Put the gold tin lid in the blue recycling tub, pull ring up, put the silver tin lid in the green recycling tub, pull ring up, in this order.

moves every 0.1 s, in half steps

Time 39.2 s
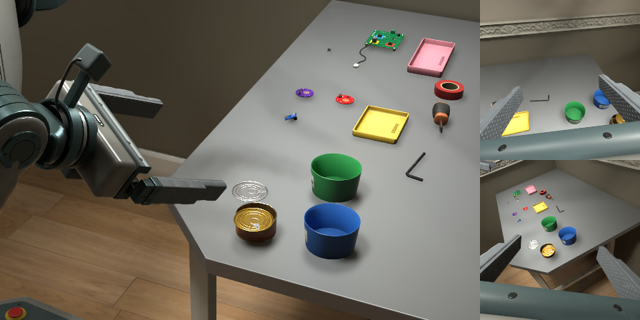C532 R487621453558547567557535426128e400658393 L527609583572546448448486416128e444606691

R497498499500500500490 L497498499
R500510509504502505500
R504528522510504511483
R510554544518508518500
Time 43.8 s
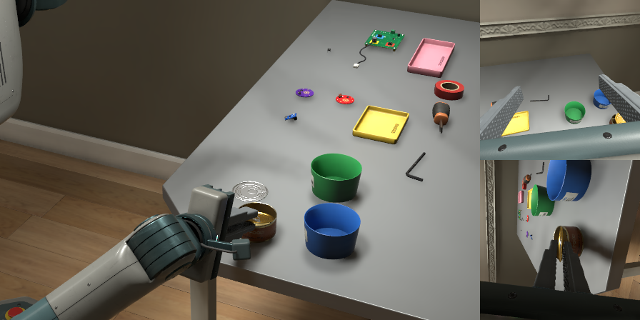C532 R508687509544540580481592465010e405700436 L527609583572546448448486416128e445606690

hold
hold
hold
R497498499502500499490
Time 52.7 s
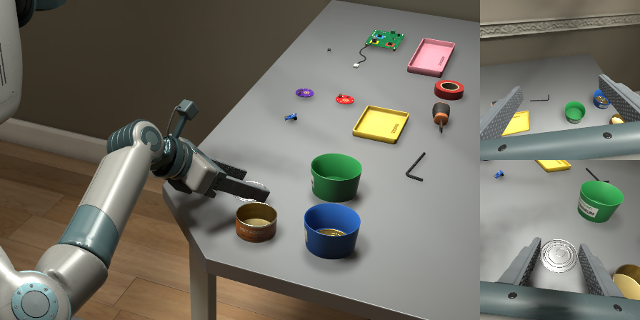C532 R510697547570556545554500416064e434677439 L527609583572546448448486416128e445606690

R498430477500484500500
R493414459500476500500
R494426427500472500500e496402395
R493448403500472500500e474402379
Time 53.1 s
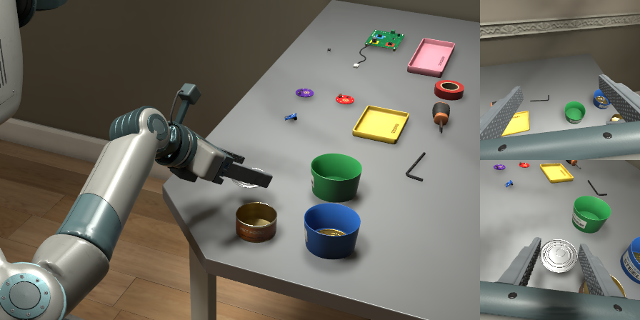C532 R510685539564556553564500423064e436666429 L527609583572546448448486416128e445606690

R493474385500472500500
R493490381500474500500
R495502389503476501500
R495508407502480499500
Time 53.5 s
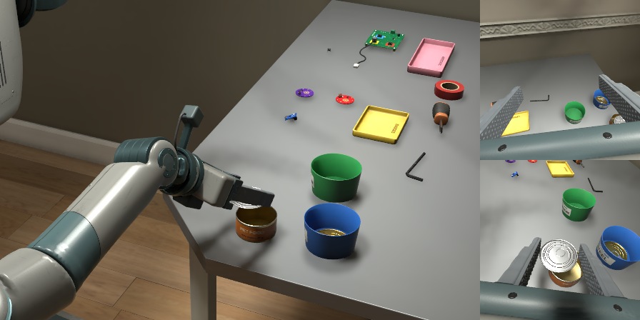C532 R509684520555556562575500434064e428652409 L527609583572546448448486416128e444607691

R496506437502486499500e467454451
Re486470476
hold
hold
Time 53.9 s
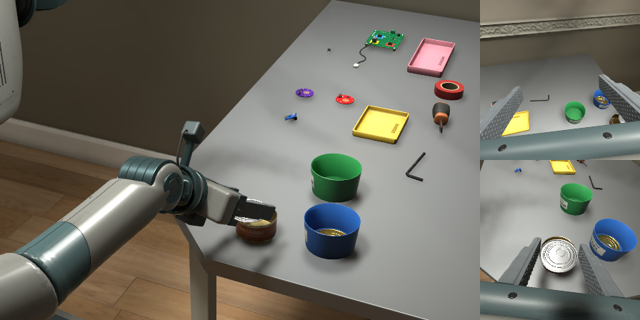C532 R509684515552556565578500437064e423646402 L527609583572546448448486416128e444606691

hold
hold
R497508499
R497516499
R497522499
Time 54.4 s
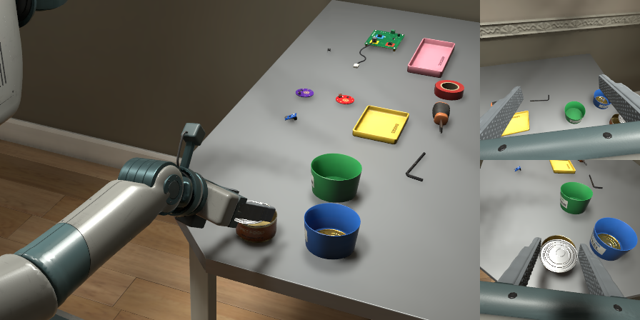C532 R509685514552556564578500437064e423647402 L527609583572546448448486416128e444606691

R498518501
R498512501
R497504499500500500511
R497500499
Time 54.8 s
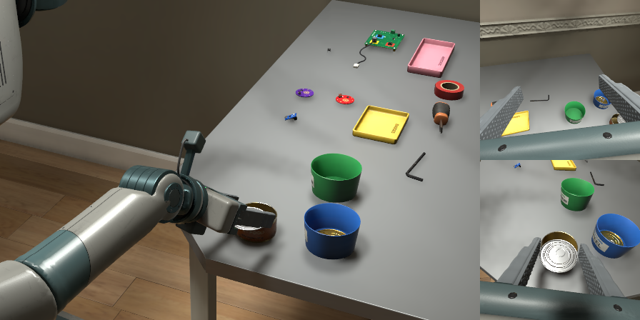C532 R509688515552556565578500437075e423649403 L527609583572546448448486416128e444606691

hold
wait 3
R486488485503502501500
R472480469507504501471
R464486458518510505500
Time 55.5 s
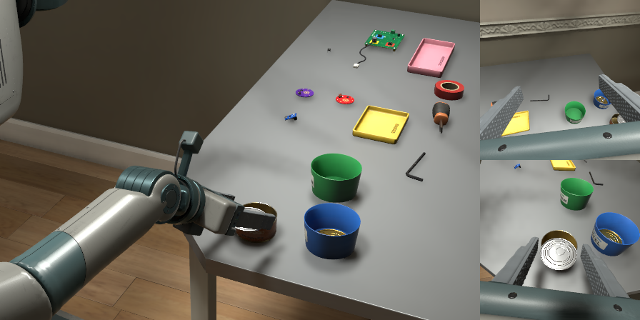C532 R507687513552555565577501436057e420649401 L527609583572546448448486416128e444606691

R460500455528514507466
R463512456536516509500e416544465
R466514459540520514500e417544471
R475510472552532537500e434550488
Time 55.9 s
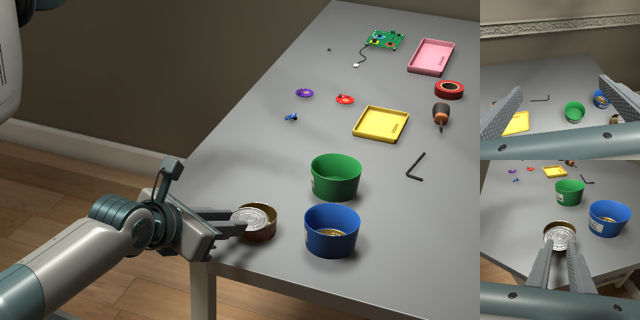C532 R501688505556546569571517431023e407655395 L527609583572546448448486416128e444606691

R485506487565544564500e454560507
R494502496574554584500e468568520
R497500499577556594500
R497498499578558596500
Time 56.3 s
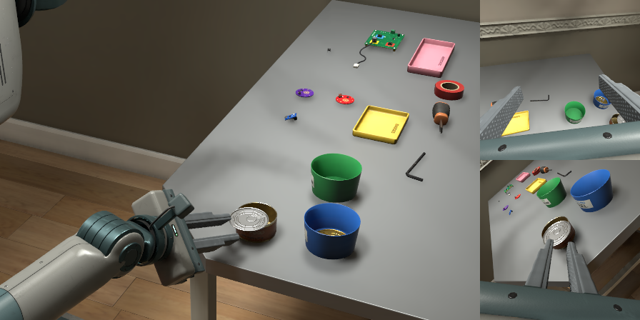C532 R500689504557542570532567433023e400665397 L527609583572546448448486416128e444606691

R499498498576556592500e482562531
R502506504560546573500
R507512510541532551500
R511512519523518529500
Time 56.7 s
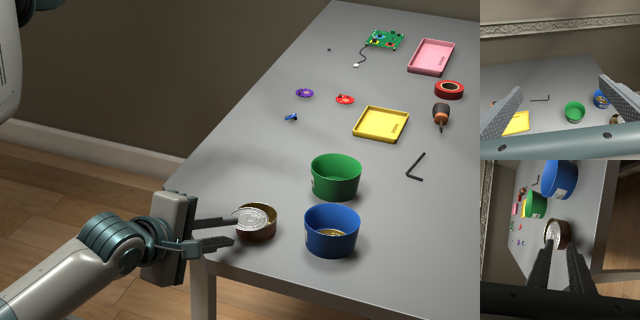C532 R500689504557542571484590459023e398675402 L527609583572546448448486416128e444606691

R515510522
R518504523
R518500523501502502496
R512494516500500500500
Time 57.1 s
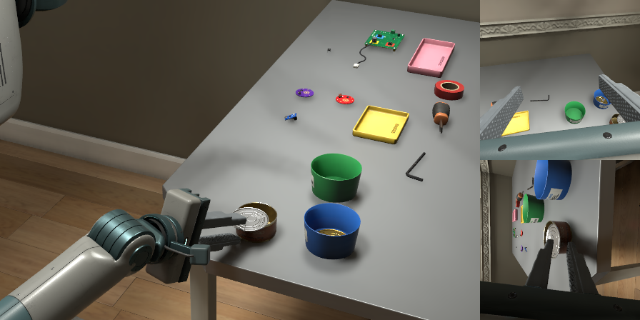C532 R503691508557543570473590467019e401678406 L527609583572546448448486416128e444606691

R507488510500500500495
R502486504
R502484504500500500496
R502484504
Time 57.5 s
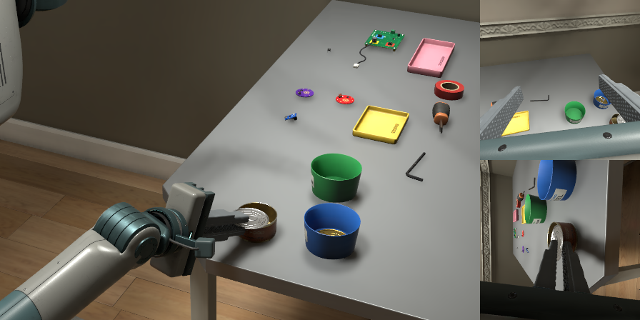C532 R504690509557543570473590467010e403678407 L527609583572546448448486416128e444606691

R502484504
L497498499
hold
R498496501
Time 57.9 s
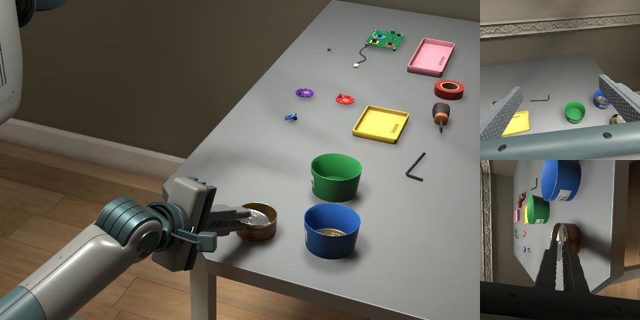C532 R505688510557543570473590467010e404677407 L527609583572546448448486416128e444606691

hold
hold
hold
R497496499499500498490
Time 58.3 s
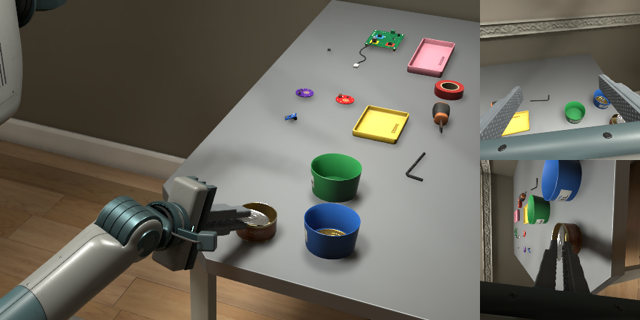C532 R505688510557543570473590467010e404677408 L527609583572546448448486416128e444606691

hold
R497494499
R497494499
R497490499
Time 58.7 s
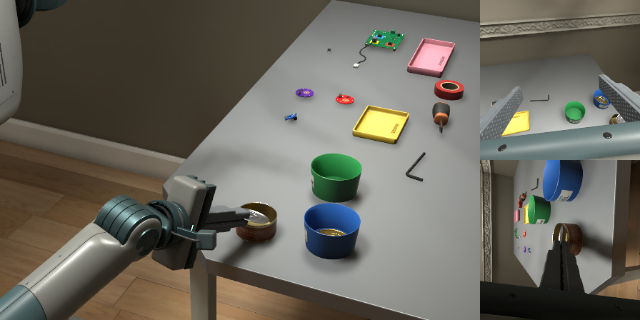C532 R505687510557543570473590467001e404677408 L527609583572546448448486416128e444606691

R497484499e506488495
R497462499497500504500e520472490
R497436499494498505500e537452489
R498402501488498508500e558430487
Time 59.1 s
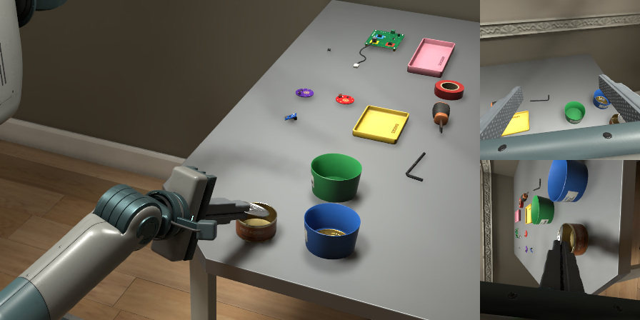C532 R505682510556544570472590465001e407673406 L527609583572546448448486416128e444606691

R503386505486496511500e578410491
R529402528484496512500e605408520
R560436555482496513500e623418551
R585470579482496513500
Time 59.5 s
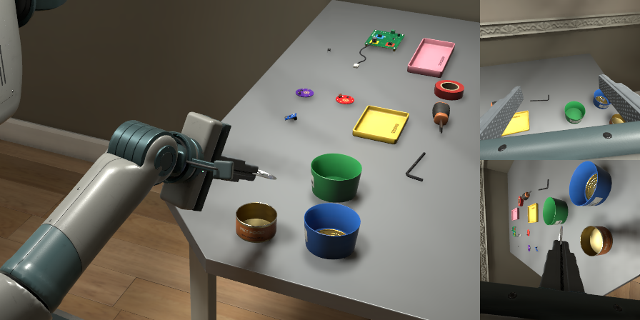C532 R508667512552553567468585458001e423659408 L527609583572546448448486416128e444606691

R597488589482498513500
R598500592482498513500
R598506592484498512500
R597522589483498511500
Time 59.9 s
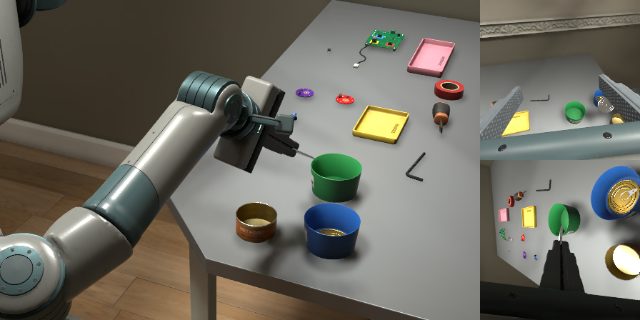C532 R526666529545565562461576448001e443650426 L527609583572546448448486416128e445606691

R592538584483498511500
R580548572485498510500
R564550558486498509500
R540536536
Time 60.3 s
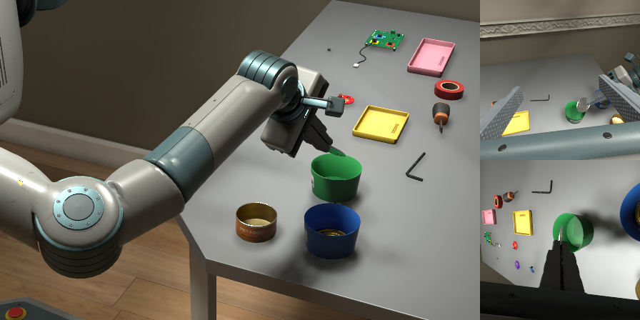C532 R539672541540572557458569441001e455644446 L527609583572546448448486416128e445606690

R519520515
hold
hold
hold
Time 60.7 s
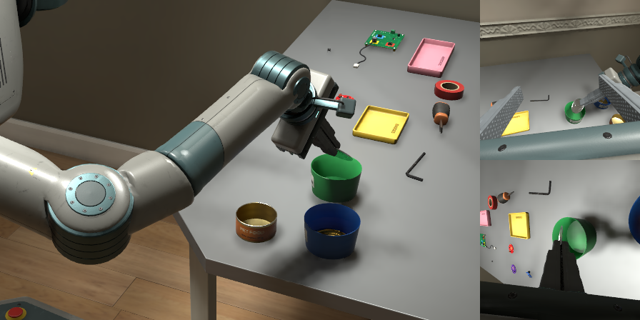C532 R543675544539574555457567440001e456644450 L527609583572546448448486416128e445606690

hold
R503516505
R505534511
R509546514
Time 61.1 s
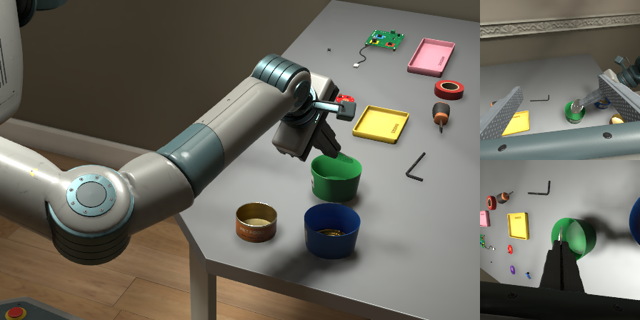C532 R543677544539574555457567440001e456645451 L527609583572546448448486416128e444606691

R509548514
R505540511
R503532505499502498500
R502526504
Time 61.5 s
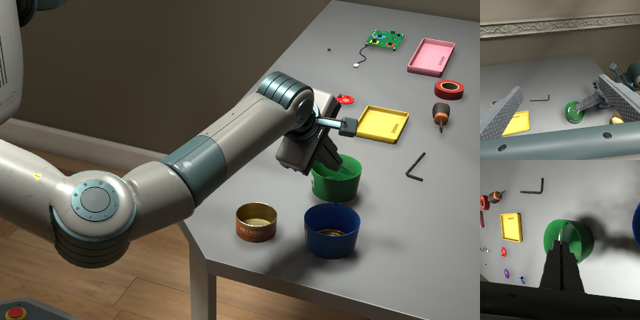C532 R545686547539574555457567440001e456649454 L527609583572546448448486416128e445606691

R501522502
hold
R498506501500500500512
hold
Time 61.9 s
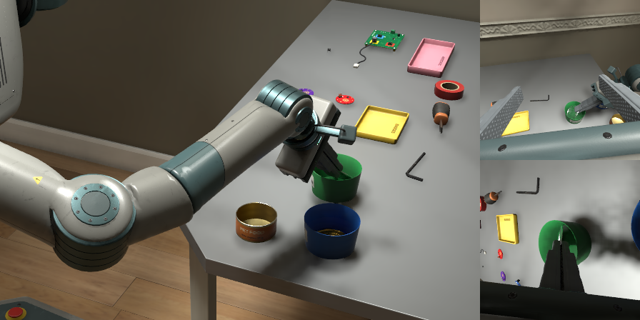C532 R546689547539574554457567440001e456650454 L527609583572546448448486416128e445606691

hold
R497498499
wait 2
R492490493
R489480486
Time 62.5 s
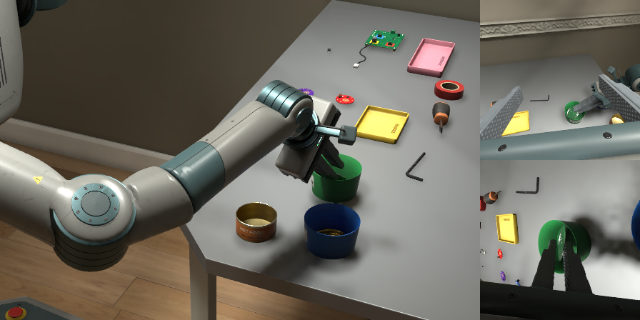C532 R545689547539574554457567440013e456650454 L527609583572546448448486416128e445606690

R484466481
R482452477
R481426474505500497500
R478398473510500493533
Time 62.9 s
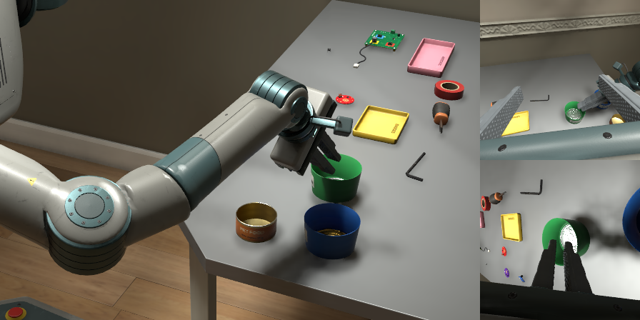C532 R543683544540574554457567440013e455648449 L527609583572546448448486416128e445606691

R477378471516500488500
R478368473520498486540
R481378476520498486534e487474451
R484398481517498489500
